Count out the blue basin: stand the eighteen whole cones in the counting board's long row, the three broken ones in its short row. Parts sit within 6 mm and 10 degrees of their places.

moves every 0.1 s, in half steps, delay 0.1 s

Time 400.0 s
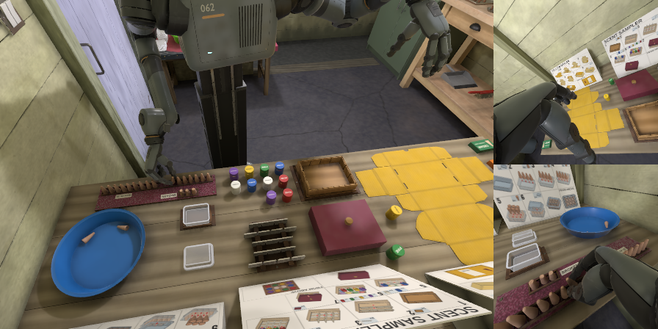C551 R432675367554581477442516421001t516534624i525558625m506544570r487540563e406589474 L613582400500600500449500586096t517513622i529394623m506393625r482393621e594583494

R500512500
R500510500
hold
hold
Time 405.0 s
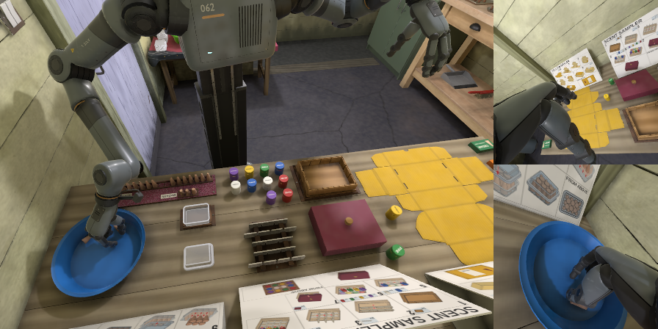C551 R398677313501600499449500414009t516528624i525564625m506544574r487540567e372591408 L613582400500600500449500586096t517513622i529394623m506393625r482393621e594583494

R499476498
R503482503
hold
hold
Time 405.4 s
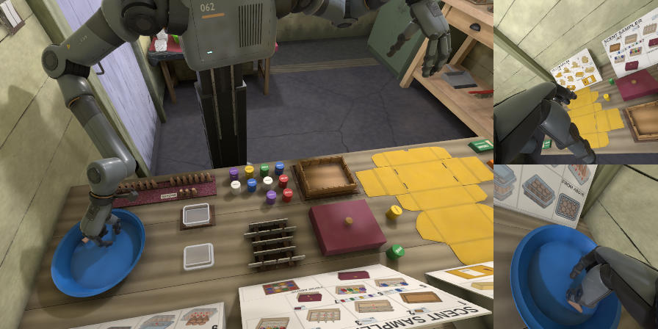C551 R397674313501600499449500414009t516528624i525564625m506544574r487540567e371587407 L613582400500600500449500586096t517513622i529394623m506393625r482393621e594583494

hold
hold
hold
R501490502500506500500
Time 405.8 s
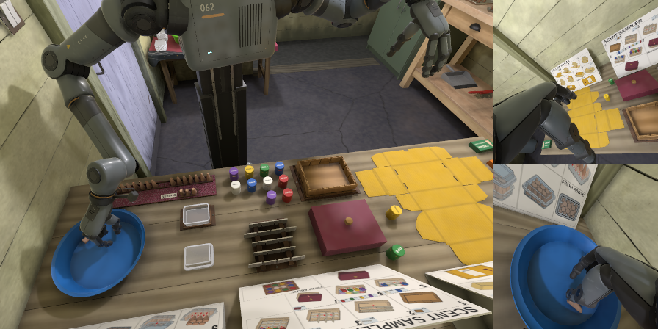C551 R397674313501600499449500414009t516528624i525564625m506544574r487540567e371587407 L613582400500600500449500586096t517513622i529394623m506393625r482393621e594583494

R500482506501514502500
R497486514503528501500
R496496519502540499500
R497502520502542499500
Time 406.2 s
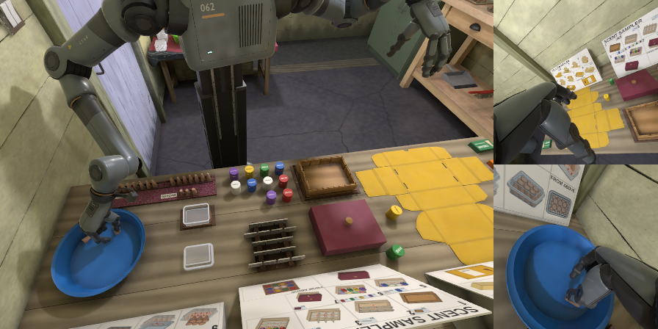C551 R397671315500600500436500423009t516528624i525564625m506544574r487540567e371588408 L613582400500600500449500586096t517513622i529394623m506393625r482393621e594583494

R499502520503540501500e516528498
R499506513503530501500
R500508506503518501500
R500506504
